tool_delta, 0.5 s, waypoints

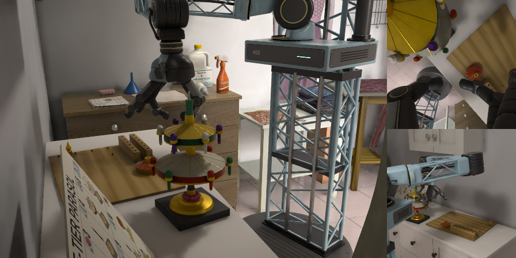R -56 280 992, 1 100 -1, -94 1 35, 33, tips 0 -30 158, 30 125 157, 0 26 160, -30 125 157. Base. Camera 1283, -1 30 95, 100 2 0

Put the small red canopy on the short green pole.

R444620626500500484500t500501500i500501500m500500499r500499500 B500500500
